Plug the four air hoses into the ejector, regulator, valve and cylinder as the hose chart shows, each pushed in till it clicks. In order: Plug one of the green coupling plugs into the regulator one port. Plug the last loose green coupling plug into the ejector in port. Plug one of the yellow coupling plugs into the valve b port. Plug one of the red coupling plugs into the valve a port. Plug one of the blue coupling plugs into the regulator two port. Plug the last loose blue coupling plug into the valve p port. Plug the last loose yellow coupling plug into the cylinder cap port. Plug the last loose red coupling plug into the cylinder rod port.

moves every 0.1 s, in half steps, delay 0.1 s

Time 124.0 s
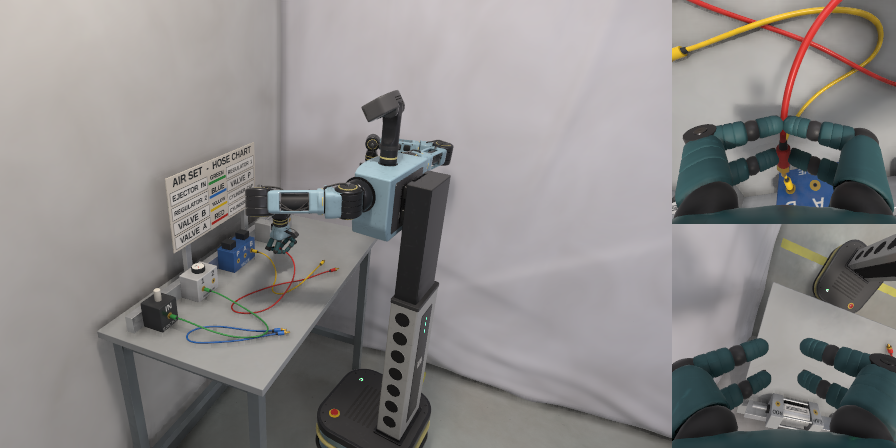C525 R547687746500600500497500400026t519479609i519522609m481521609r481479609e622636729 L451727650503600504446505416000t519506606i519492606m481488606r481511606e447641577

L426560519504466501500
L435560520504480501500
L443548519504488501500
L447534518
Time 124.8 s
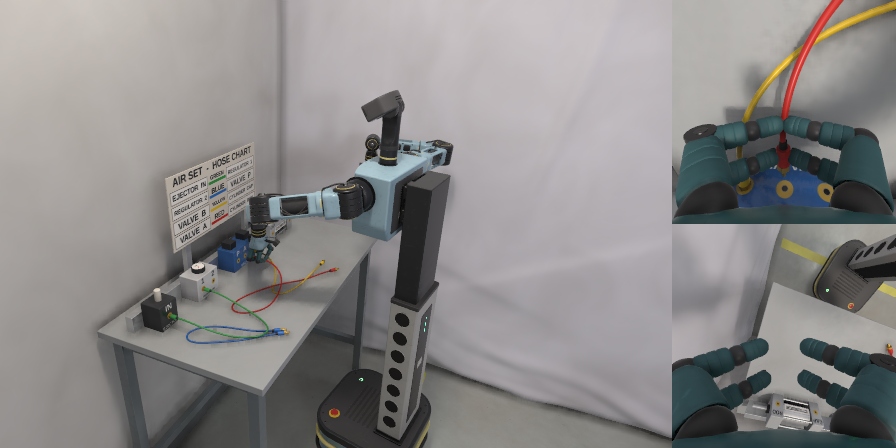C525 R547687746500600500497500400026t519479609i519522609m481521609r481479609e622636729 L432740656504600507462508408000t519506606i519492606m481489606r481511606e449650586

hold
hold
hold
L491500499503504501500
L484500501503506501500
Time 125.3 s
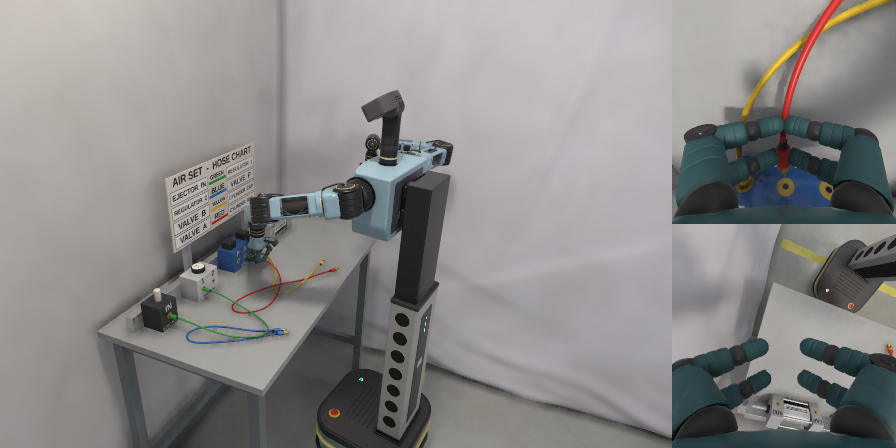C525 R547687746500600500497500400026t519479609i519522609m481521609r481479609e622636729 L432740656503600508462508408000t519506606i519492606m481488606r481511606e449650586

L476500504500506500500
L476498504500506500500
L479498505
L480498505
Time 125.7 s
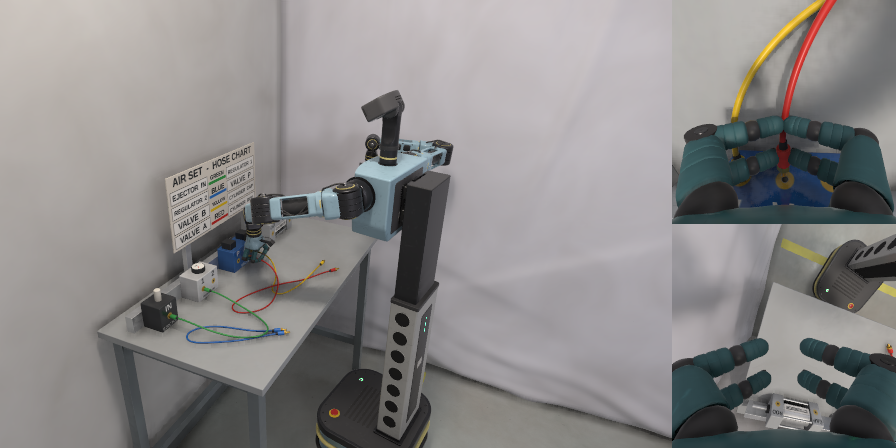C525 R547687746500600500497500400026t519479609i519522609m481521609r481479609e622636729 L428740657503600508458509410000t519506606i519492606m481489606r481511606e450651588

L482498504
L484498503
hold
L492500503
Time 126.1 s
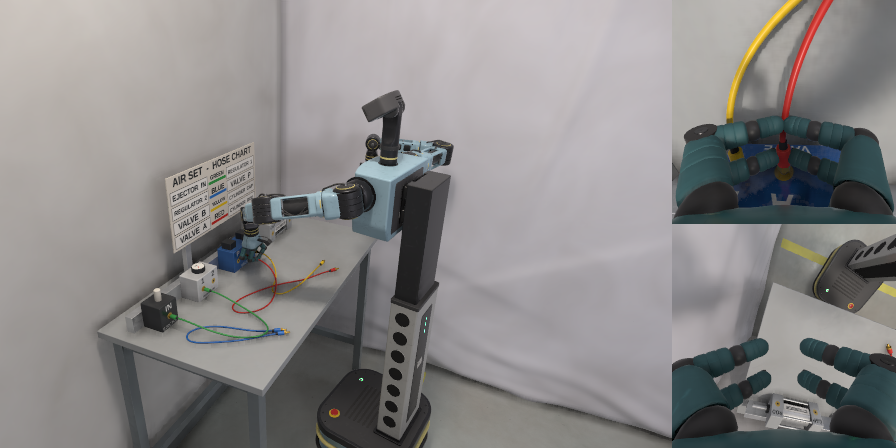C525 R547687746500600500497500400026t519479609i519522609m481521609r481479609e622636729 L425740658503600508458509410000t519506606i519493606m481489606r481511606e450652590

hold
hold
hold
L490500501
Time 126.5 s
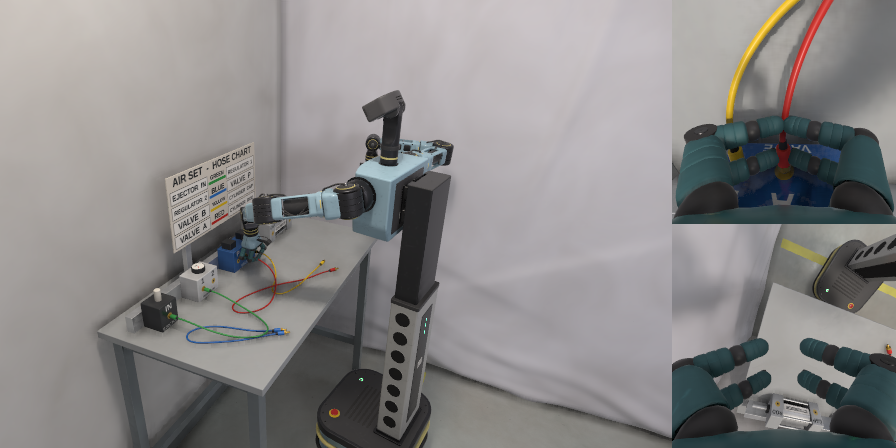C525 R547687746500600500497500400026t519479609i519522609m481521609r481479609e621636729 L425740658503600508458509410000t519506606i519492606m481489606r481511606e450652590

L485500505
L481500506
L479498507
L481500506
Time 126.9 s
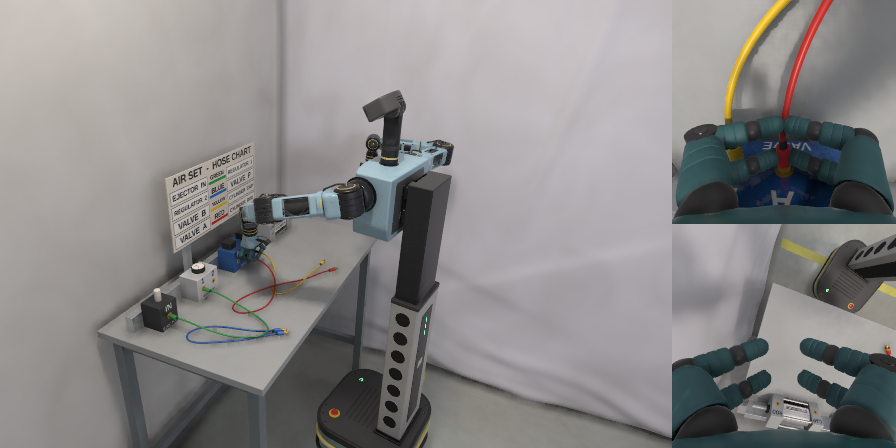C525 R547687746500600500497500400026t519479609i519522609m481521609r481479609e621636730 L424740659503600508458509410000t519506606i519492606m481489606r481511606e451653591

hold
L482500504
hold
hold
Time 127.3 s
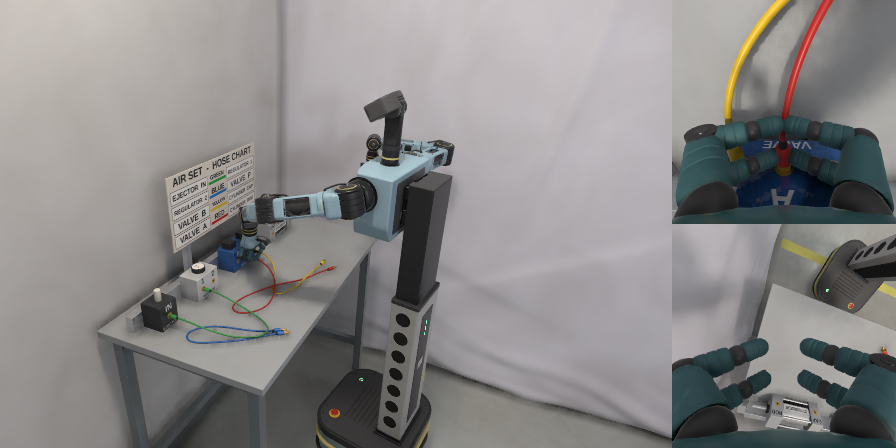C525 R548686746500600500497500400026t519479609i519522609m481521609r481479609e621636729 L424740659503600508458509410000t519506606i519492606m481489606r481511606e451653592

hold
L492500501
L499500498
L503500497
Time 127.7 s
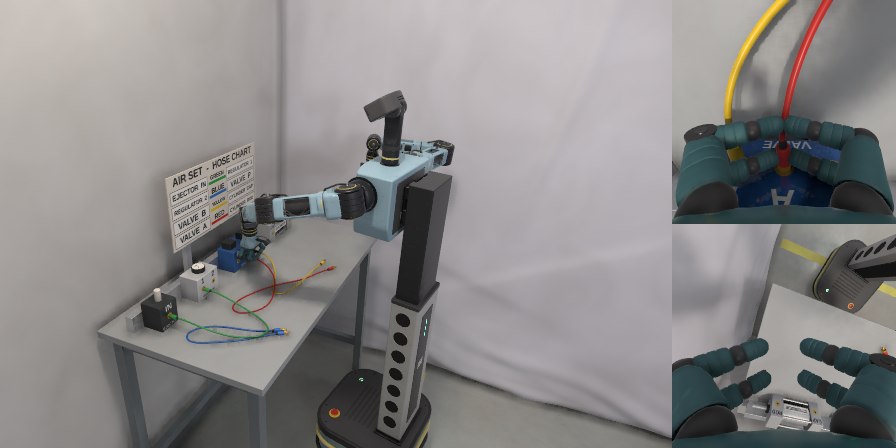C525 R548686746500600500497500400026t519479609i519522609m481521609r481479609e621636729 L424740659502600509458509410000t519506606i519492606m481489606r481511606e451653592

L505500496
hold
hold
hold
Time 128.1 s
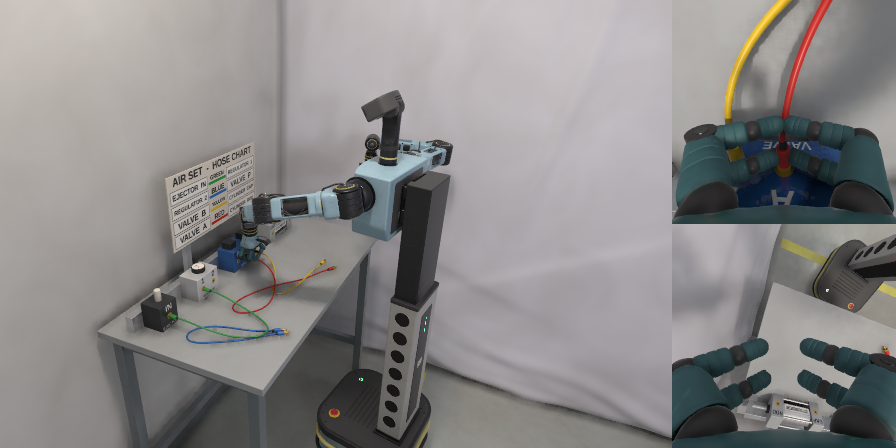C525 R547687746500600500497500400026t519479609i519522609m481521609r481479609e621636729 L424740659503600508458509410000t519506606i519492606m481489606r481511606e450652590

hold
Li500517484m500518485
L501500497t500493494i500512490m500513491r500487490
L499498498498500501500t500503500i500500498m500503499r500497498
L499494498t500511502i500491502m500495503r500506502
L501480497t500512503i500489503m500493503r500507503
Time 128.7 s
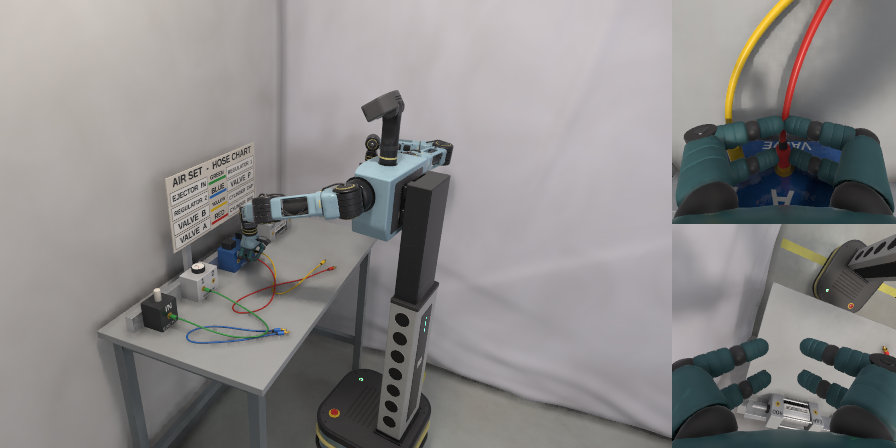C525 R547687746500600500497500400026t519479609i519522609m481521609r481479609e622636729 L424740659503600508458508409000t519508607i519492606m481488606r481512607e450652590

L506462494498502501500t500511502i500489503m500493503r500507502
L516440484498506501500t500504501i500494502r500504502
L528424471498512501500i500498500m500499500r500501500
L543416452498522501500t500499500
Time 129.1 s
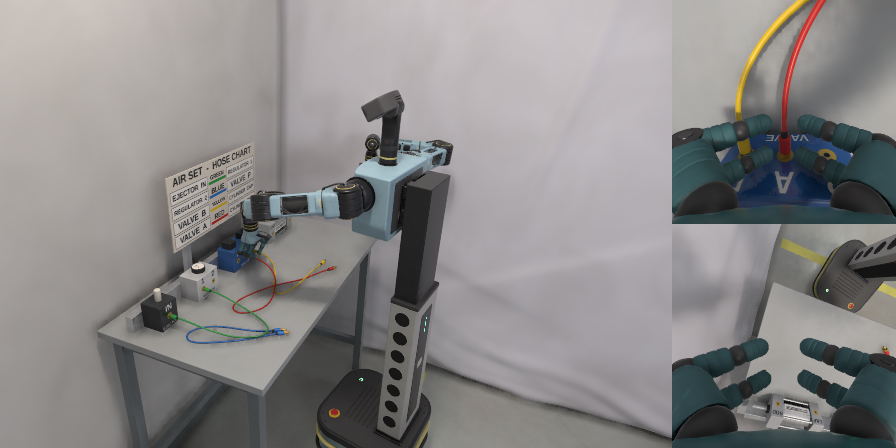C525 R547687747500600500497500400026t519479609i519522609m481521609r481479609e622636729 L425733658502600507457507410022t519519609i519482609m481481609r481519609e449649588

L553416433498536501500
L550426407498558501500e495448398
L543440384496582499500
L524458367496604499500
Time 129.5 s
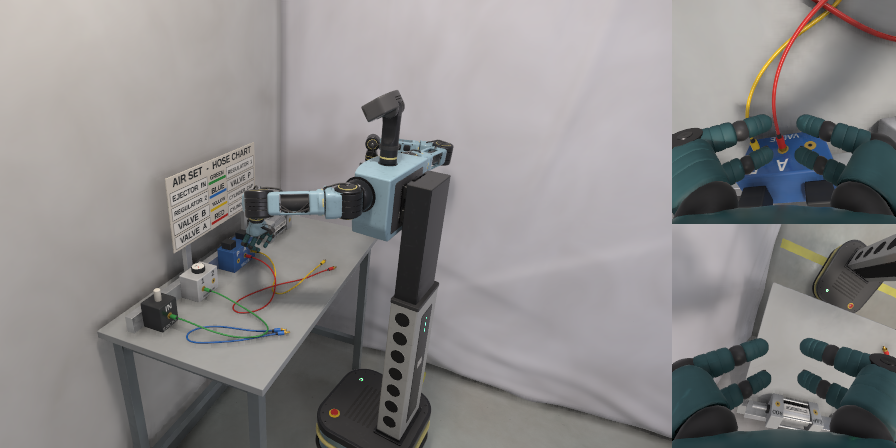C525 R547687746500600500497500400026t519479609i519522609m481521609r481479609e622636729 L434718644502600505432505427021t519518609i519482609m481482609r481519609e447638569

L510474357496620499500
L499488355496628499500
L492496353496632501500
L490500353496634501500
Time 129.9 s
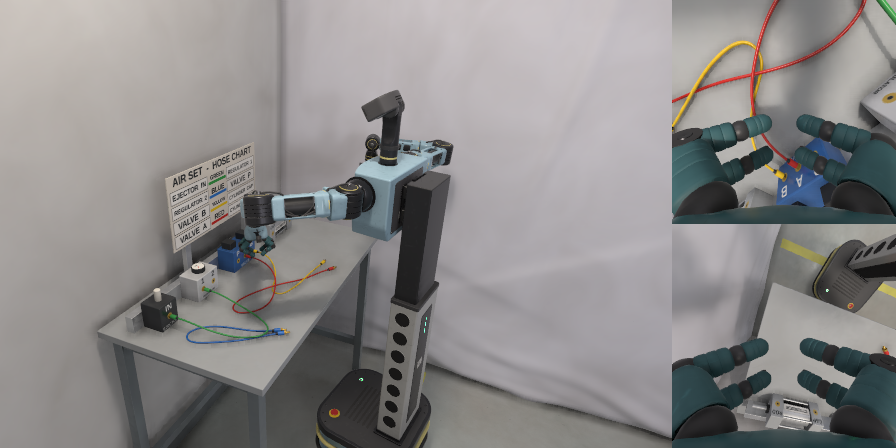C525 R547687746500600500497500400026t519479609i519522609m481521609r481479609e622636729 L435715620503600502401504489021t519518609i519482609m481482609r481519609e452636549

L488500354496634501500
L490500353498634501500
L488502354498634501500
L489506351499632503500
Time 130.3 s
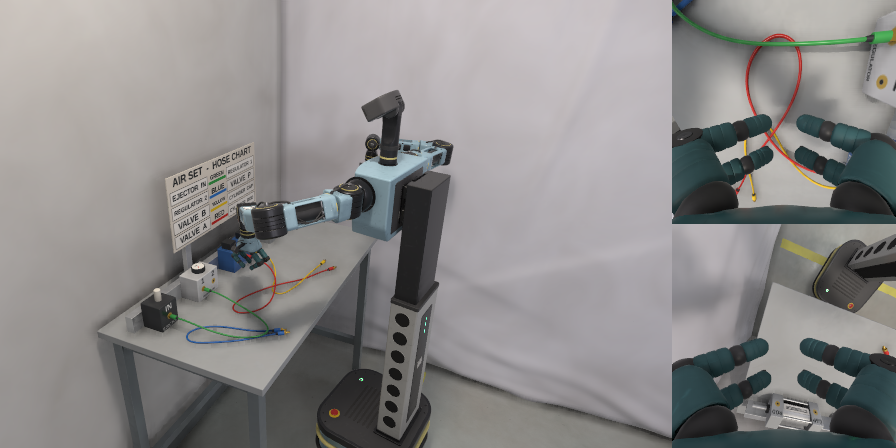C525 R547687746500600500497500400026t519479609i519522609m481521609r481479609e621636729 L432715596502600499422502562021t519518609i519482609m481482609r481519609e464637531

L487512352499628503500
L491522362499616503500
L491536374498602501500e570510453
L493550394500578500500e549512470
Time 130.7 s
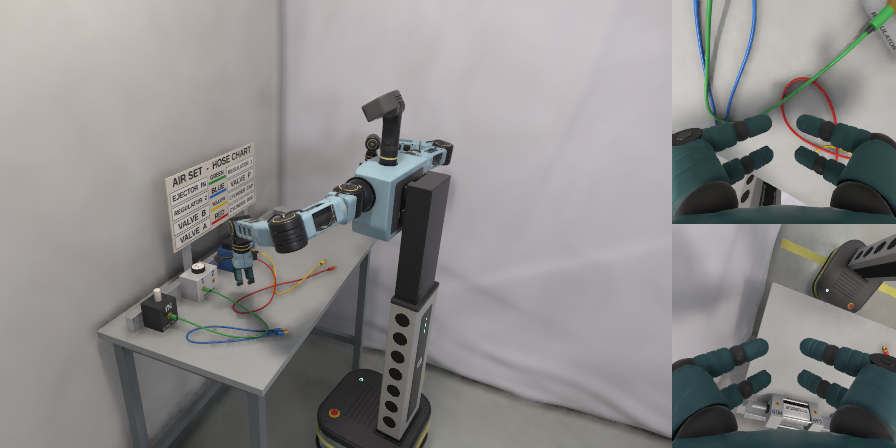C525 R547687746500600500497500400026t519479609i519522609m481521609r481479609e621636729 L430719573500600499479501598021t519518609i519482609m481482609r481519609e478639519

L494560415500558500500
L494564432501540502500
L496564444501528502500
L498552456503518501500
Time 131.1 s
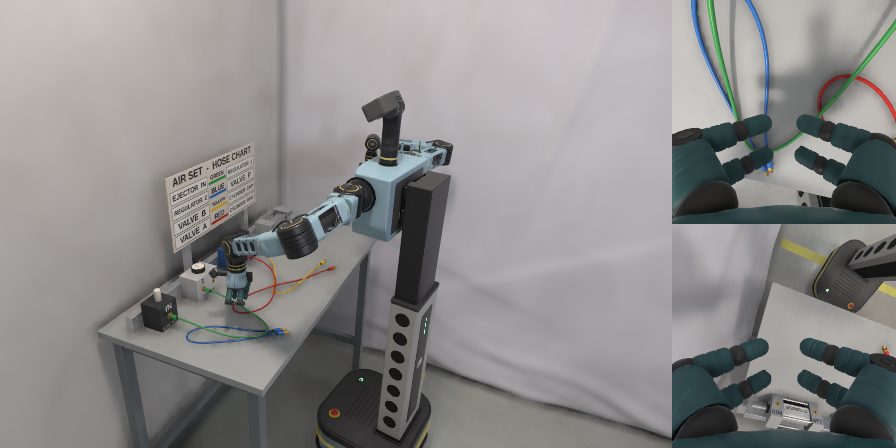C525 R547687746500600500497500400026t519479609i519522609m481521609r481479609e621636730 L429728561500600499506501600021t519518609i519482609m481482609r481519609e481640517

L500538468503512501500
L502522480
hold
hold
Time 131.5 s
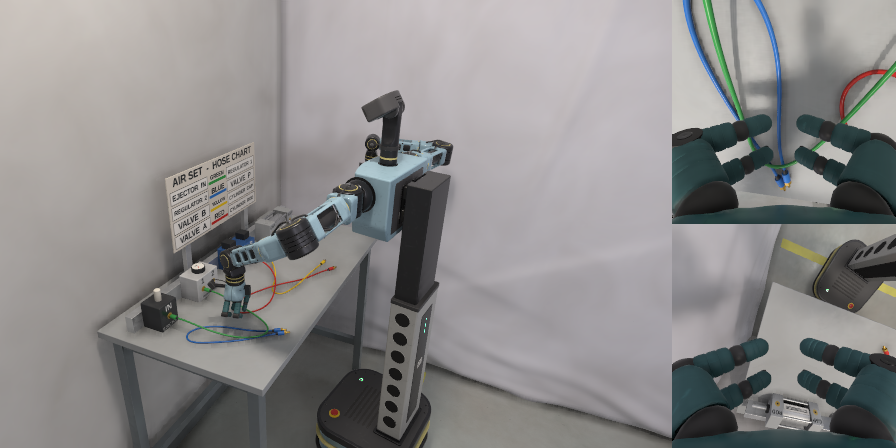C525 R547687746500600500497500400026t519479609i519522609m481521609r481479609e621636730 L429734556500600501513499599021t519518609i519482609m481482609r481519609e482640516

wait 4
L501498502
L501498504500502500500
hold
hold
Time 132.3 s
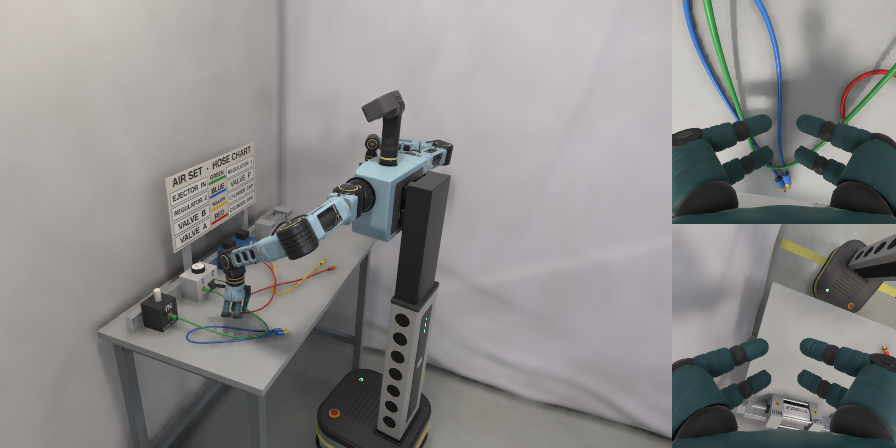C525 R547687746500600500497500400026t519479609i519522609m481521609r481479609e621636730 L429734556500600501513499599021t519518609i519482609m481482609r481519609e481640517

hold
L511514494t500503500i500497500m500497500r500503500
L520530491
L526546489r500502500
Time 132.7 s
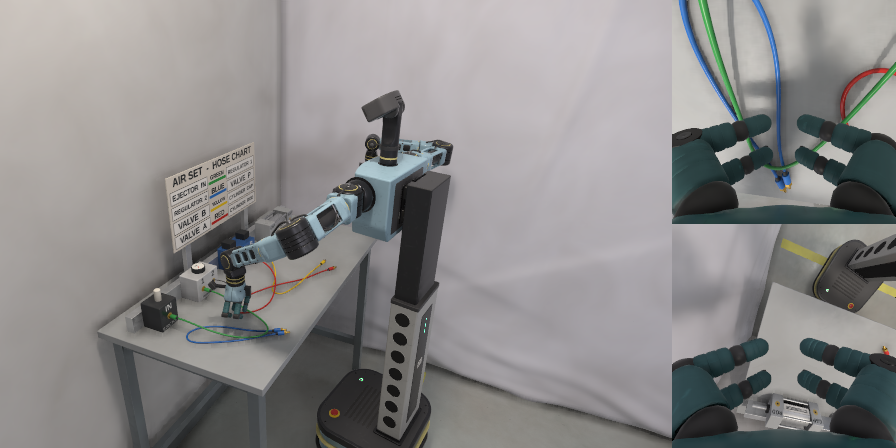C525 R547687746500600500497500400026t519479609i519522609m481521609r481479609e621636730 L429735556500600501514500599023t519520609i519481609m481481609r481520609e481640517

L528552488500502500500
L522552490
L515548495
L508542497
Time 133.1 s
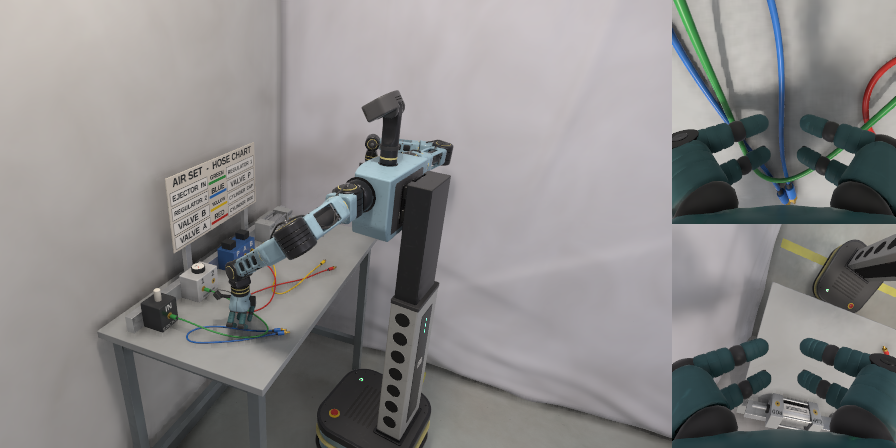C525 R547687746500600500497500400026t519479609i519522609m481521609r481479609e621636730 L433744555500600500515500599027t519521609i519479609m481479609r481521609e480640517

L506534498
L504520499
hold
Li500500501m500500501
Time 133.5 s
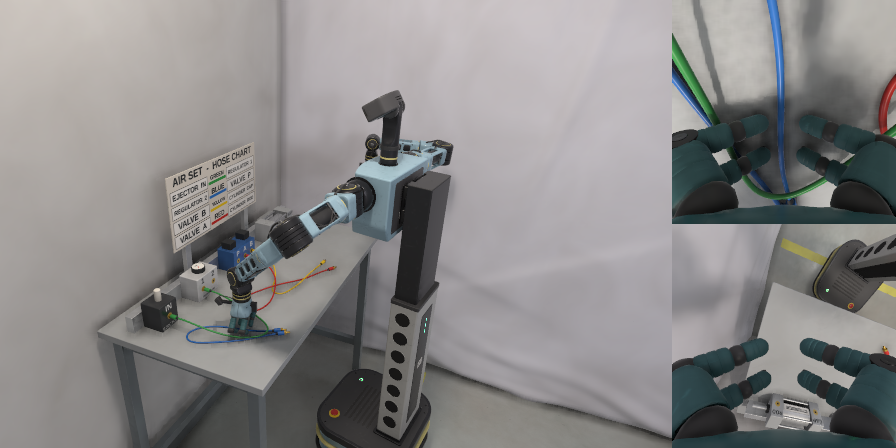C525 R547687746500600500497500400026t519479609i519522609m481521609r481479609e621636730 L434749555500600501515500599026t519521608i519479608m481479608r481520608e477641520

Lr500501501
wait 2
Lt500496501i500504501m500504501r500496501
hold
L501508497t500496501i500504501m500504501r500496501
Lt500496501i500504501m500504501r500496501
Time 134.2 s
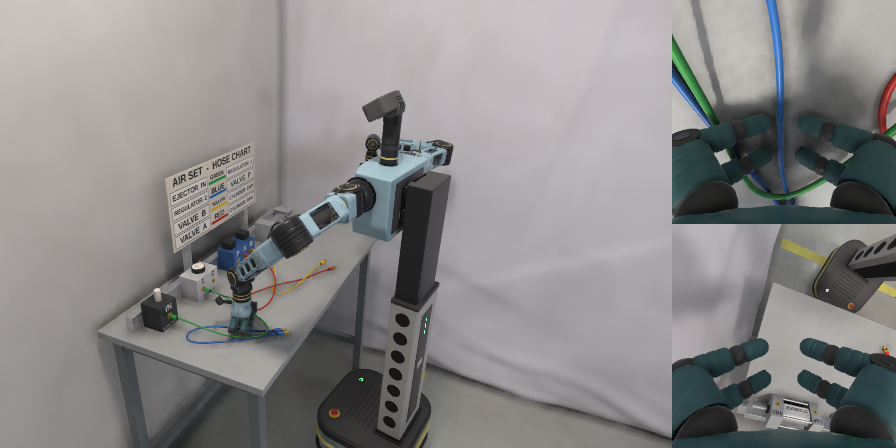C525 R547687746500600500497500400026t519479609i519522609m481521609r481479609e621636730 L434749555500600501515500599019t519517609i519482608m481482608r481517608e477641520

Lt500496501i500504501m500504501r500496501
Lt500496501i500504501m500504501r500496501
Lt500496501i500504501m500504501r500496501
Lt500496501i500504501m500504501r500496501
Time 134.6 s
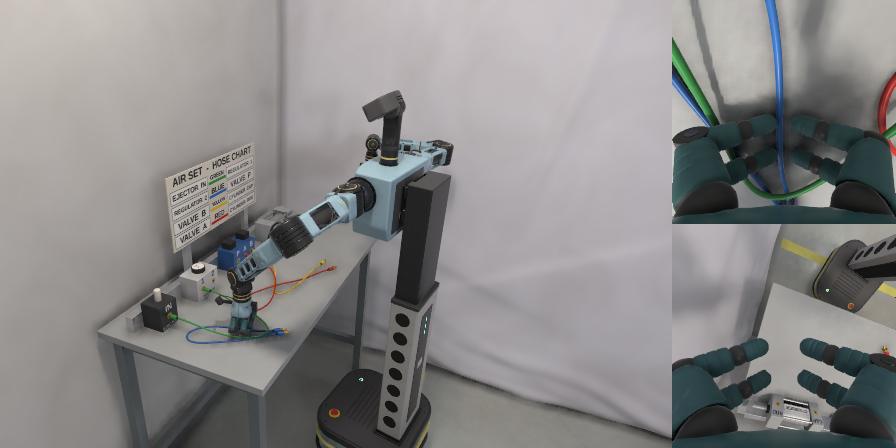C525 R547687746500600500497500400026t519479609i519522609m481521609r481479609e621636730 L434749555500600501515500599009t518512608i519487608m481487608r481513608e477641520

Lt500496501i500504501m500504501r500496501
Lt500496501i500504501m500504501r500496501
Lt500496501i500504501m500504501r500496501
Lt500496501i500504501m500504501r500496501
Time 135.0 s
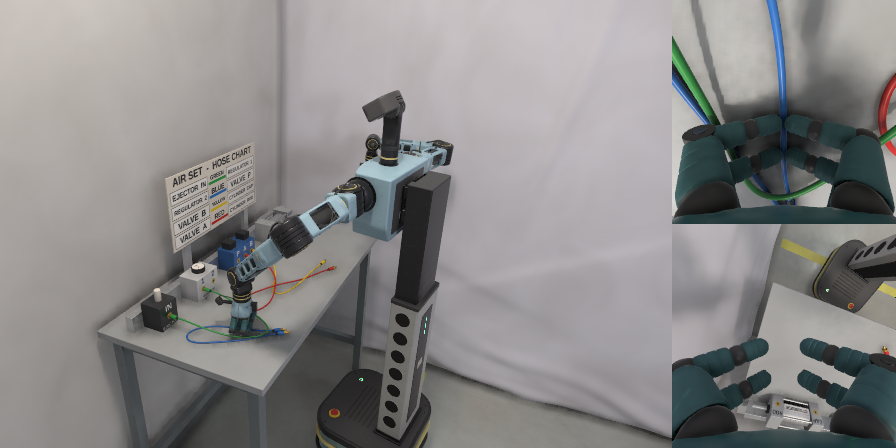C525 R547687746500600500497500400026t519479609i519522609m481521609r481479609e621636730 L434749555500600501515500599001t518508609i519491609m481491608r481509608e477641520

Lt500501500i500500501m500505500r500495500
Lt500499499i500502499m500502499r500498499
Lt500496497i500506496m500505496r500495496
Lt500494496i500509494m500508494r500492494
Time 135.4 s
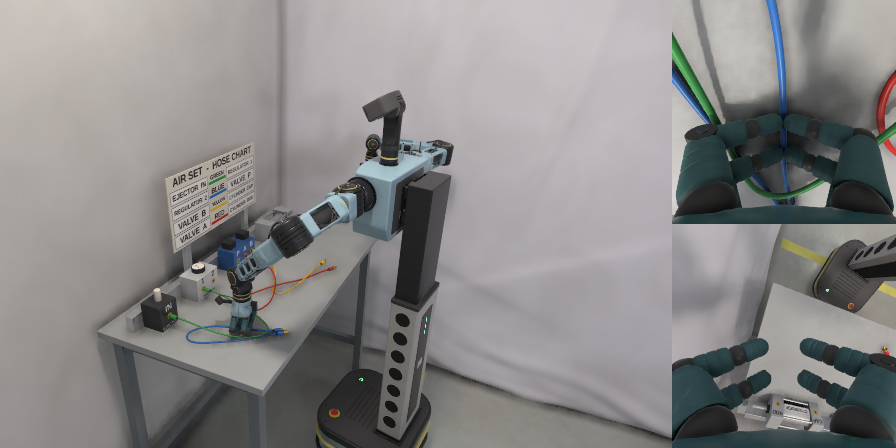C525 R547687746500600500497500400026t519479609i519522609m481521609r481479609e621636730 L434748555500600500515500599000t518508609i519491610m481492610r481508610e477641520

Lt500494496i500509494r500491494
L501498497
L506488500500496500500
L524486509500482500500
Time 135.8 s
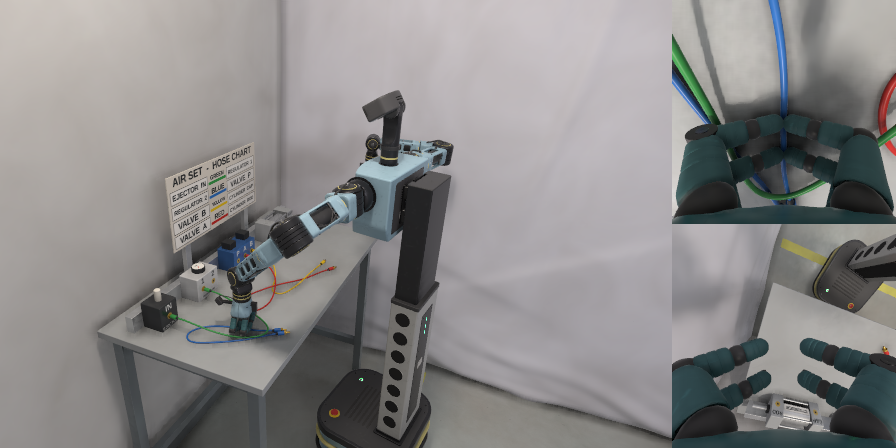C525 R547687746500600500497500400026t519479609i519522609m481521609r481479609e621636730 L434749555500600500515500599000t518507609i519492609m481492609r481507609e477641519

L543486519500466500500
L556492527500454500500
L558498527500452500500
L546504522500462500500
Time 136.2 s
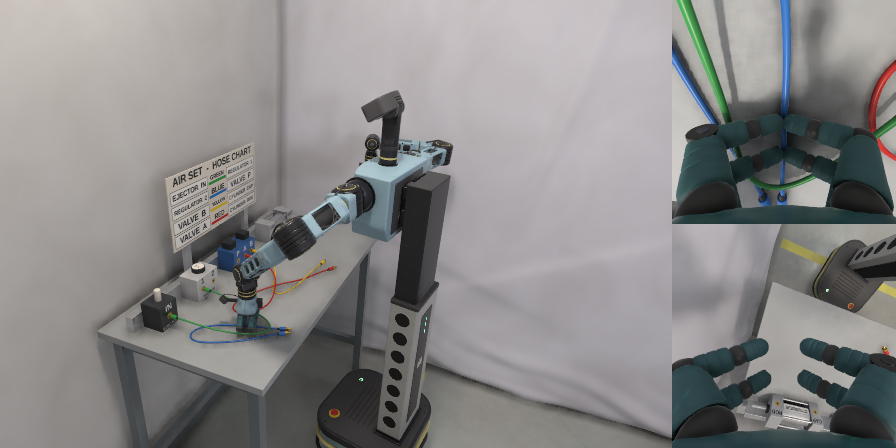C525 R547686746500600500497500400026t519479609i519522609m481521609r481479609e621636729 L440747558500600500495500600000t518507609i519492609m481492609r481507609e480640517

L533508516500474500500
L520508508499486498500
L510504503m500509494
L504500501
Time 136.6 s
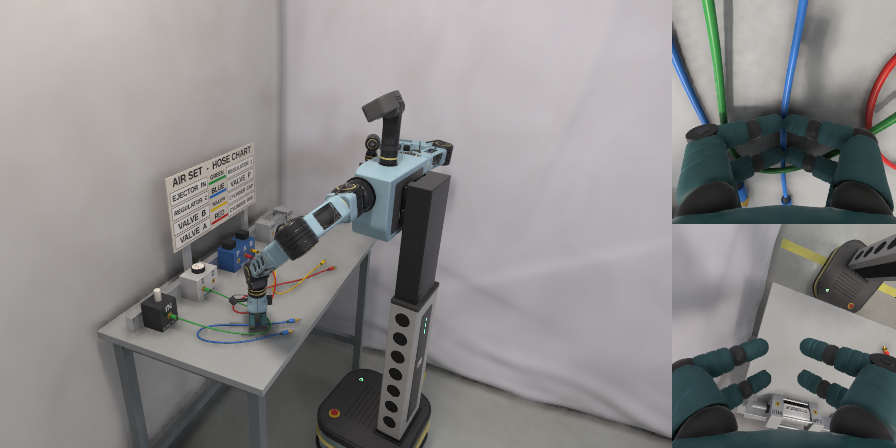C525 R547687746500600500497500400026t519479609i519522609m481521609r481479609e621636730 L445748560500600500480500598000t518507609i519492609m481492609r481507609e480640517

hold
hold
L502498499i500508494m500508494r500492494
L502496499t500499498i500503496m500503496r500498496
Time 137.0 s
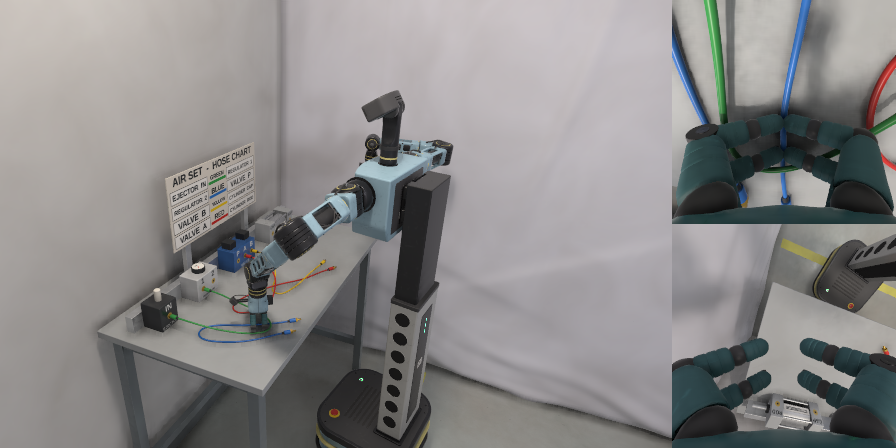C525 R547687746500600500497500400026t519479609i519522609m481521609r481479609e621636730 L446748561500600500480500598000t518507609i519492609m481492609r481507609e480640517

Lt500509500i500492499m500492499r500509499
L502494499t500516500i500485500m500485500r500516500
L502482499t500517501i500484501m500484501r500517501
L502468499t500510500i500489501m500489501r500511501
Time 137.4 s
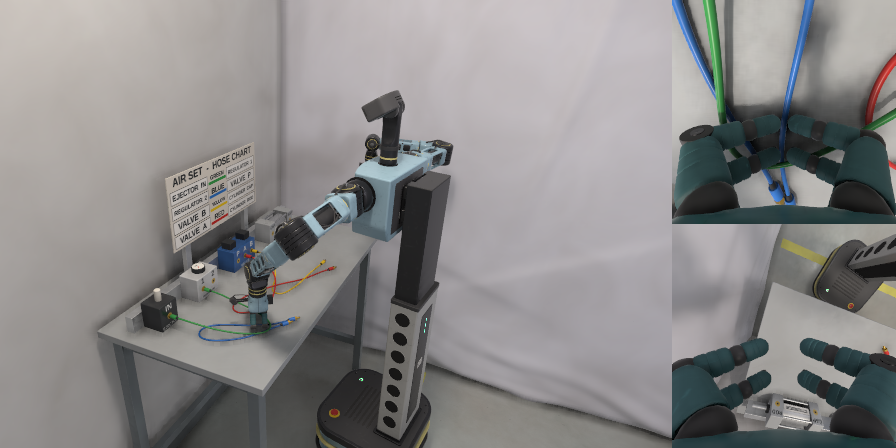C525 R547687746500600500497500400026t519479609i519522609m481521609r481479609e621636730 L446747561500600500480500598018t518518609i519484609m481483609r481516609e481640517

L502452499m500495500
L501442497
L501438497
L502440499501500502500
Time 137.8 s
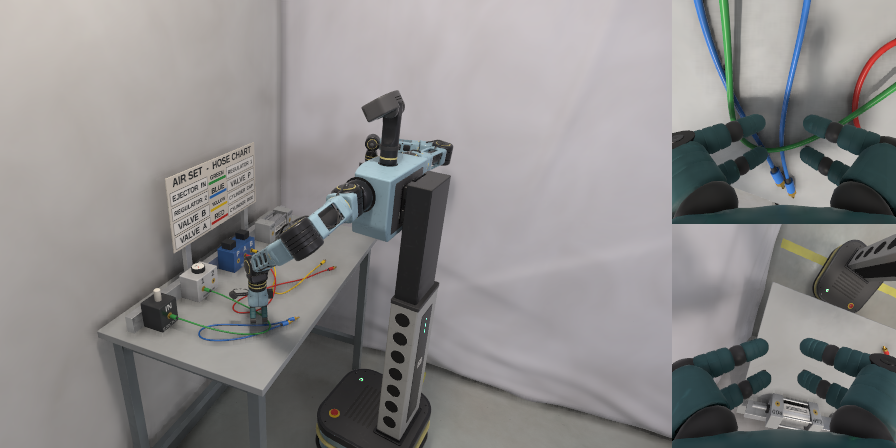C525 R547687746500600500497500400026t519479609i519522609m481521609r481479609e621636730 L446739561500600500480500598032t518524609i519476609m481476609r481524609e487639514

L502450499
L502462499
L500478500
hold
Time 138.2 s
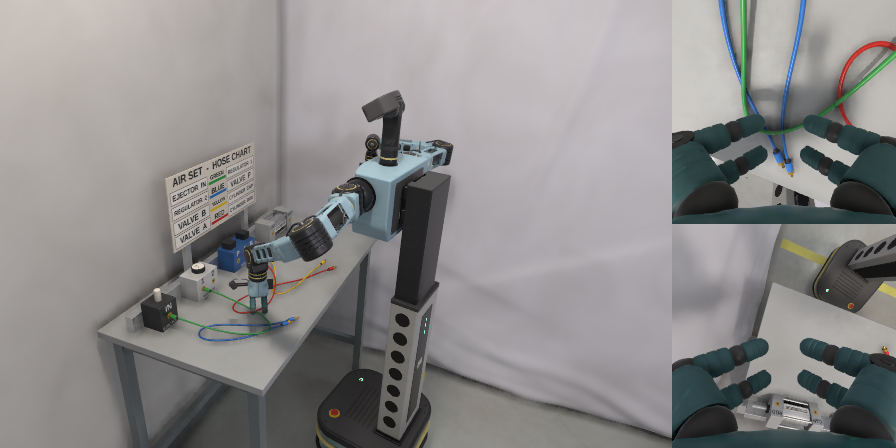C525 R547687746500600500497500400026t519479609i519522609m481521609r481479609e621636730 L446731561499600500480500598033t518524609i519476609m481476609r481524609e491638512

hold
hold
hold
hold
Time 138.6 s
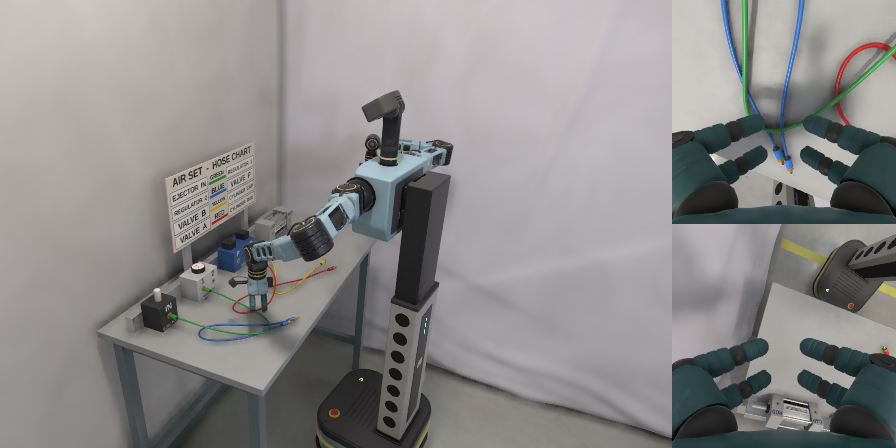C525 R547687746500600500497500400026t519479609i519522609m481521609r481479609e621636730 L446730561499600500480500598033t518524609i519476609m481476609r481524609e491638512

B498500496
B491499484
B482499468
B473499453
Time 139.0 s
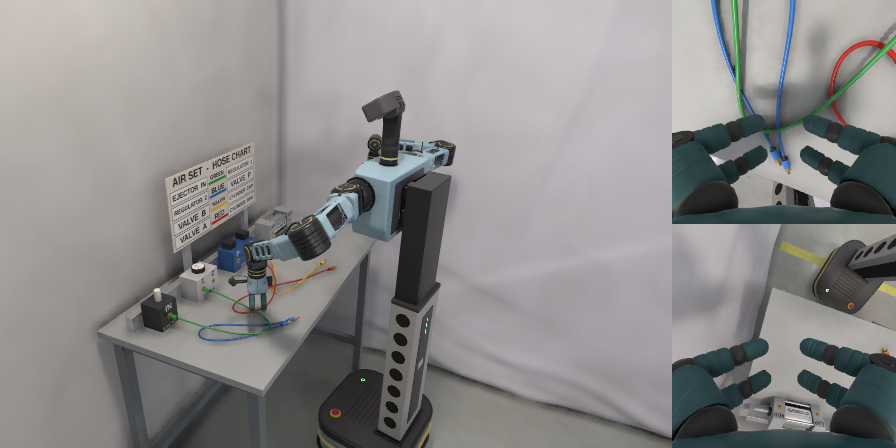C525 R555687745501600500492500400026t519479609i519522609m481521609r481479609e630636725 L445731565500600500485500599033t518524609i519476609m481476609r481524609e490638513

B467499442
B463499434
B462500432
B463500434
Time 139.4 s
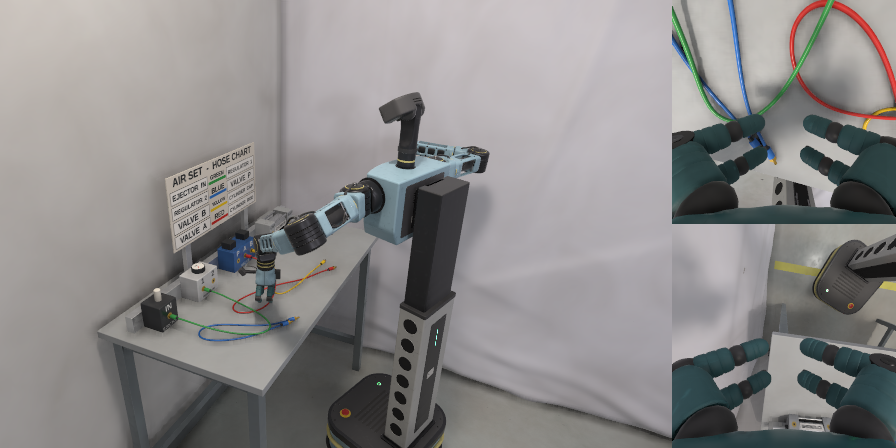C525 R594687735500600500474500404026t519479609i519522609m481521609r481479609e662636702 L452730579499600500504500600033t518524609i519476609m481476609r481524609e484638521

B467499442
B474499453
B482499468
B491500485
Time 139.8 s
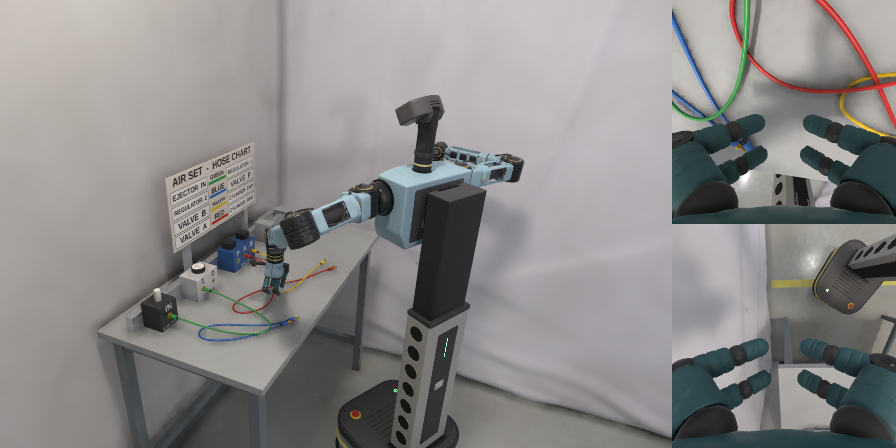C525 R621686723499600500460500408026t519479609i519522609m481521609r481479609e683636680 L458730588499600500518500598033t518524609i519476609m481476609r481524609e481638527

L496502501
L494502502499500498500
hold
hold
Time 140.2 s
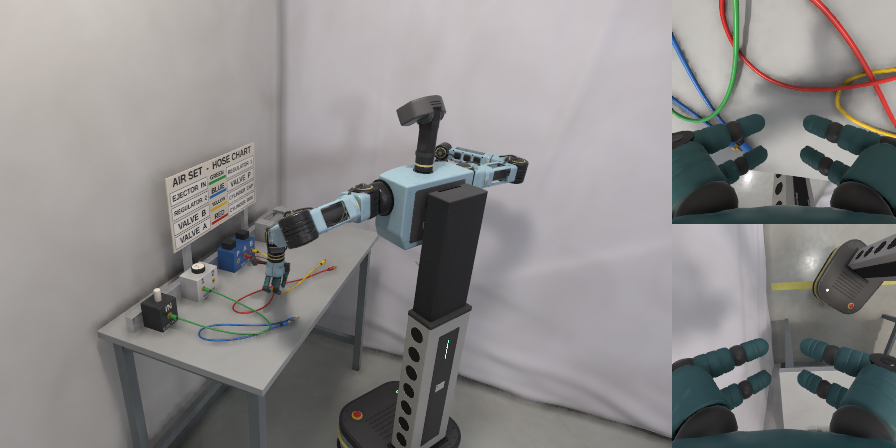C525 R620687723500600500460500409026t519479609i519522609m481521609r481479609e684636679 L457731589500600500519500598033t518524609i519476609m481476609r481524609e481638527

hold
L517504488500490500500
L531510479500478500500
L550520466500464500500
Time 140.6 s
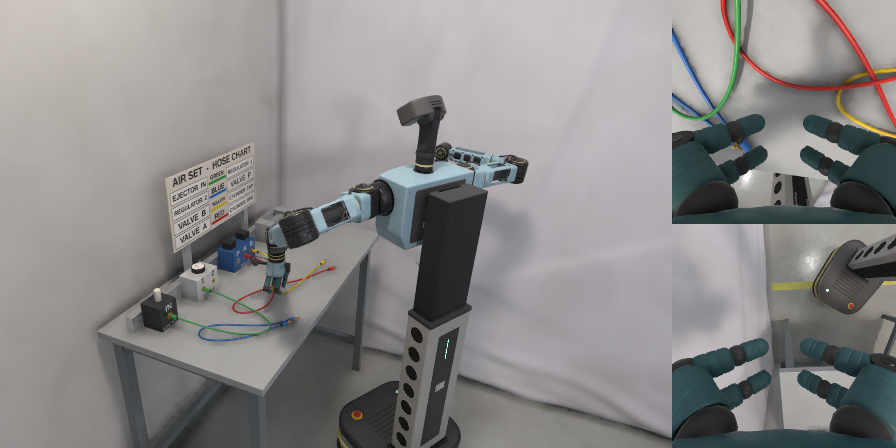C525 R621687723500600500460500409026t519479609i519522609m481521609r481479609e683636679 L459731588500600500514500599033t518524609i519476609m481476609r481524609e482638526

L565526456500452500500
L578530450500444500500
L582530449500440500500e541492467
L580532449500442500500e535484473
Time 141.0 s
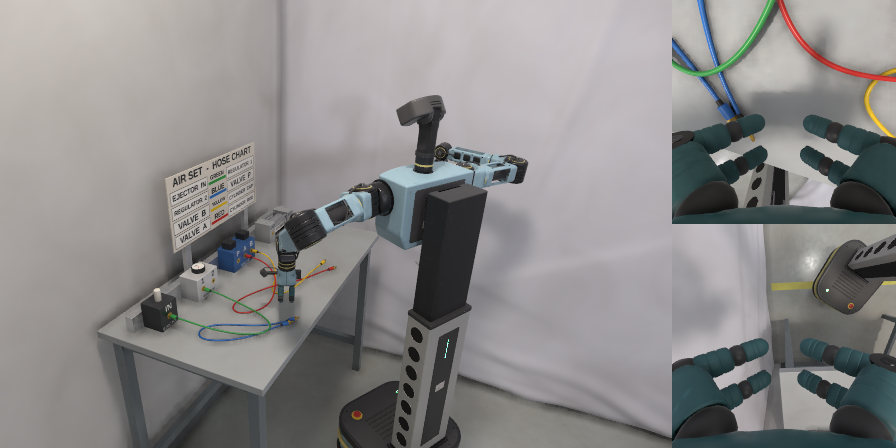C525 R621687723500600500460500409026t519479609i519522609m481521609r481479609e683636679 L471736580500600500484500599033t518524609i519476609m481476609r481524609e488636521

L573534454502448499500e521480487
L555540464500462500500e492482507
L535544478499476498500e473494520
L516544490499488498500e461502528
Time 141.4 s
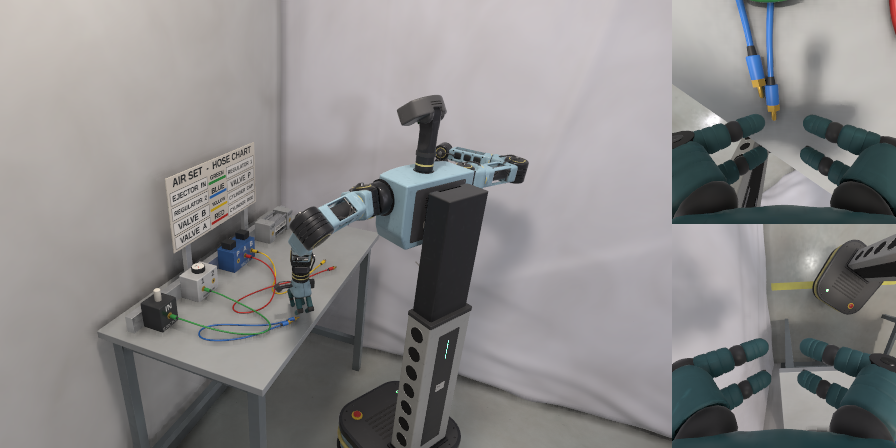C525 R621687723500600500460500409026t519479609i519522609m481521609r481479609e684636679 L481742574499600500460500592033t518524609i519476609m481476609r481524609e489633521

L505538496e463504528
L495524510500492500500e464504529
L487512524500488500500e467510528
L479502537500484500500e469512527
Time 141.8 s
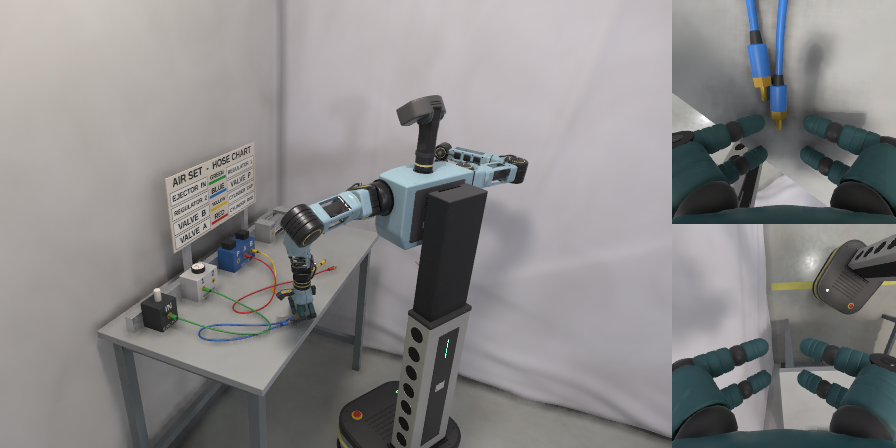C525 R621687723500600500460500408026t519479609i519522609m481521609r481479609e683636679 L480747575500600500455500589033t518524609i519476609m481476609r481524609e482634525

L474498543500482500500
L476486540500482500500
L479474531500484500500
L477460508501488502500
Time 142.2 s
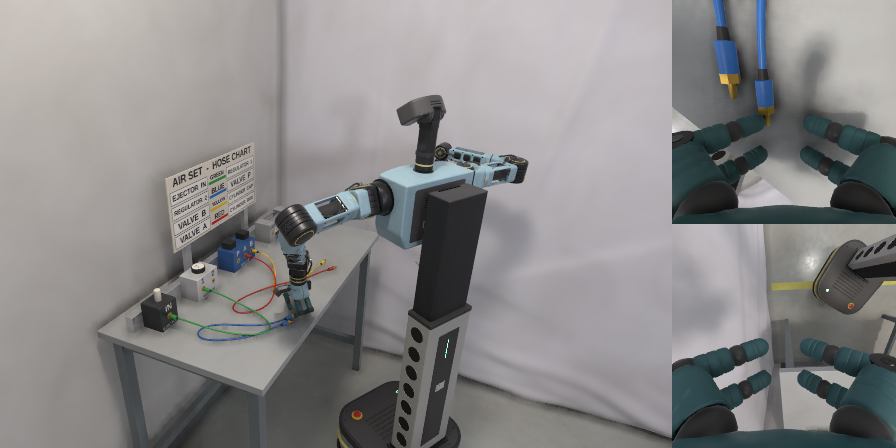C525 R621687723500600500460500408026t519479609i519522609m481521609r481479609e684636679 L476746582500600500446500584033t518524609i519476609m481476609r481524609e479636528

L472452486
L460454465500494500500
L450460454
L445468449500496500500
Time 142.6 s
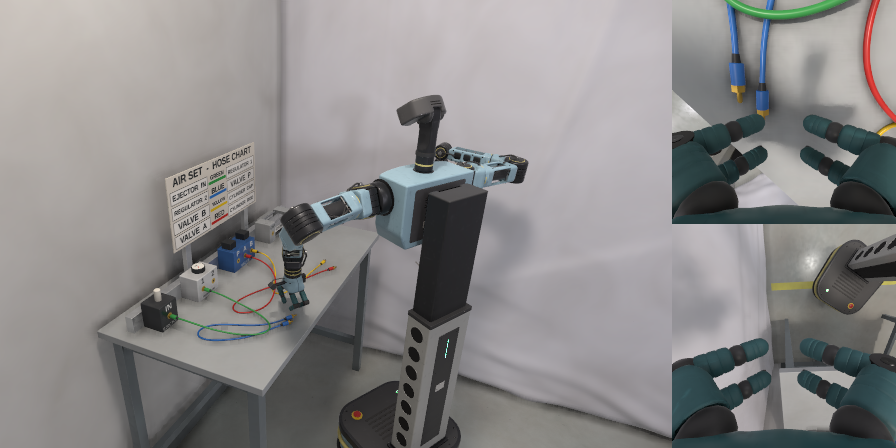C525 R621687723500600500460500409026t519479609i519522609m481521609r481479609e684636679 L470738578500600500443500582033t518524609i519476609m481476609r481524609e485632523

L445472451
L455478461500496500500e528492482
L467484471
hold
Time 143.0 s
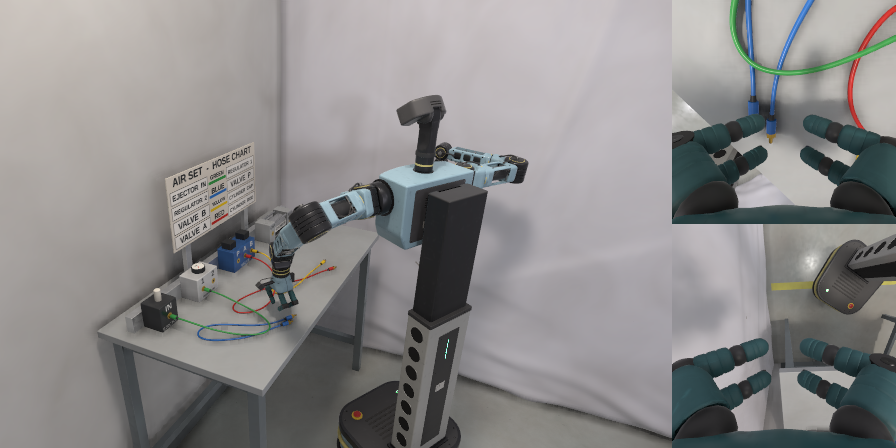C525 R621687723500600500460500409026t519479609i519522609m481521609r481479609e684636679 L462734571500600500441500581033t518524609i519476609m481476609r481524609e490630520

hold
L499498496
hold
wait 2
L508514497500504500500t500499499i500502499m500502499r500498499
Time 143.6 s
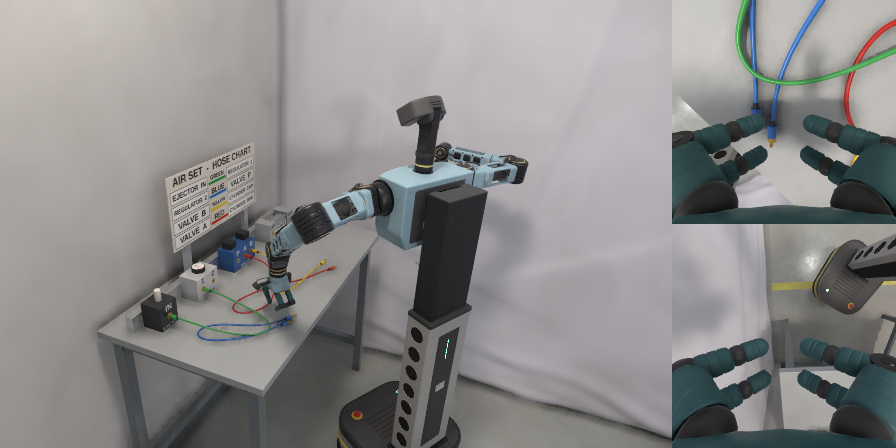C525 R621687723500600500460500408026t519479609i519522609m481521609r481479609e684636679 L461734570500600500441500581033t518524609i519476609m481476609r481524609e491630520

L514528497500506500500t500497499i500505498m500505498r500495498
L522544497500510500500t500499500i500502499m500502499r500498499
L524550496501510502500t500497499i500504498m500504498r500496498
L520554497t500500501i500501500m500501500r500499500
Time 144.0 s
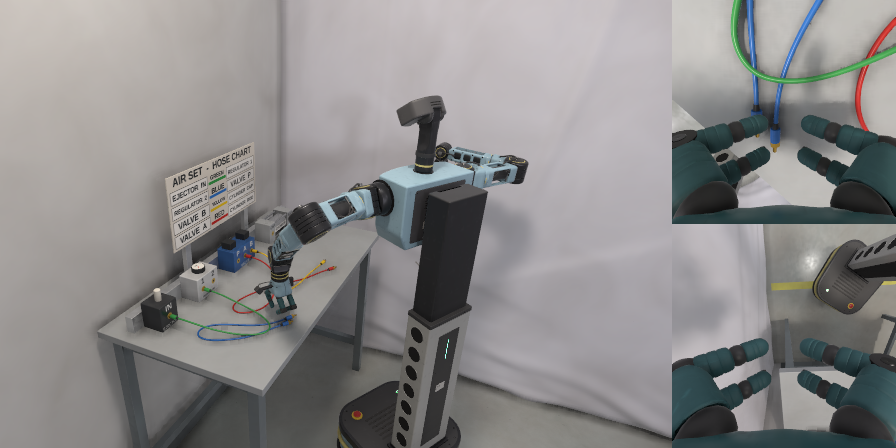C525 R621687723500600500460500408026t519479609i519522609m481521609r481479609e684636679 L464740570500600500445500583028t518522608i519479608m481479608r481521608e488631521

L514548497500504500500t500498499i500504499m500504499r500496499
L502532506500498500500t500500501i500500501m500500501r500499501
L493516515500492500500i500499502m500499502r500501502
L486506522500486500500t500500501
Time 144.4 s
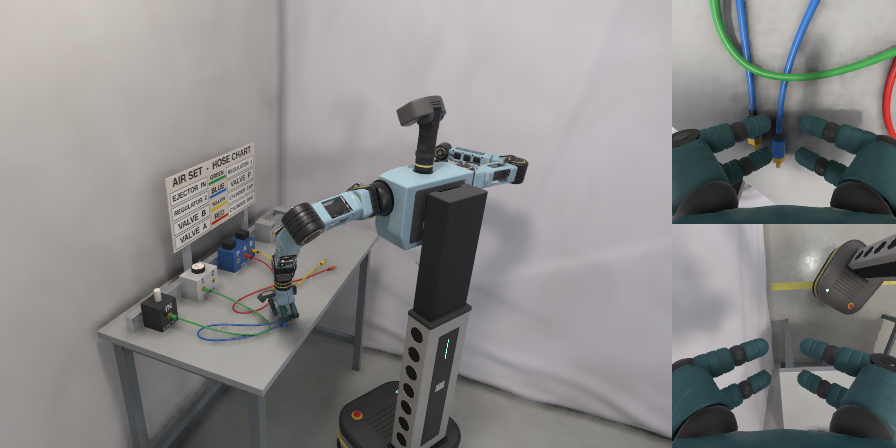C525 R621687723500600500460500408026t519479609i519522609m481521609r481479609e683636679 L465746570500600500445500583025t518521609i519480608m481481608r481519608e484633525

L487504524500486500500r500502501
L491510518500490500500i500499500
L494518508m500499500
L499518503
